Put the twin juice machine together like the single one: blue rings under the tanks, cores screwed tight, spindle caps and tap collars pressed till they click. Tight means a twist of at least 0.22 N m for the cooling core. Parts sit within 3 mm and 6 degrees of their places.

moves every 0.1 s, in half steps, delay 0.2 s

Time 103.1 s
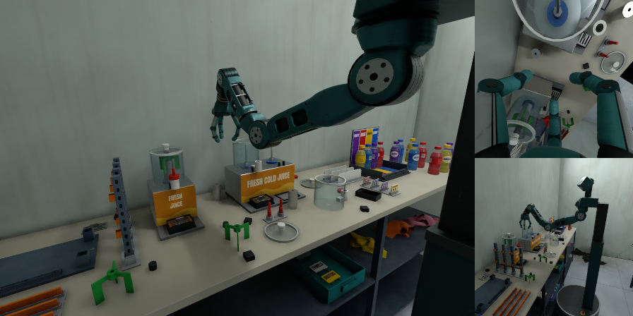C514 R486535478498600503532504405065t500454652i533519652m467519652e523525423

R500540500t500507498i487492496m513492496e500540500
R500550500t500504500i499499500m501499500e502548499
R500550500t500508499i493496498m507496498e502546499
R500542500t500515496i486492494m514492494e500540500
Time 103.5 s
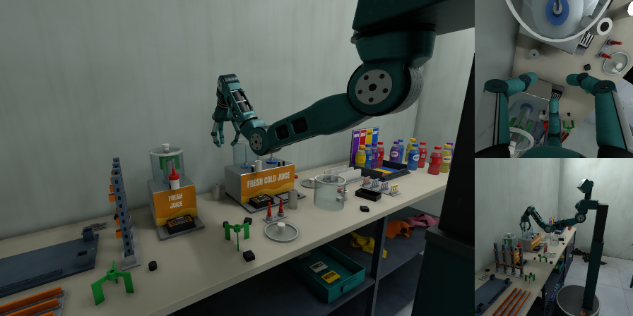C514 R486542478498600503532504405047t500463652i525515651m475515651e523530423

R500536500t500500501i504502501m496502501e498536501
R500534500e498536501
R500526500e498530504
hold
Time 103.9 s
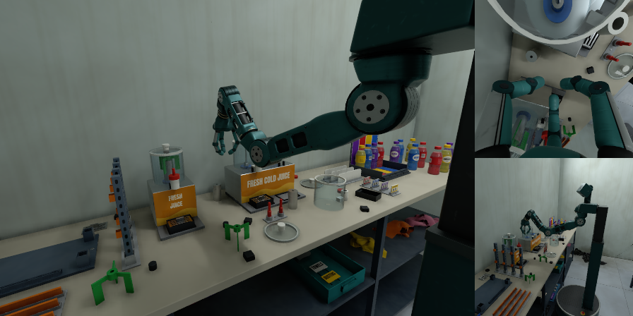C514 R486551478498600503532504405035t500471651i521512650m479512650e523540423

Rt500499500
hold
hold
hold
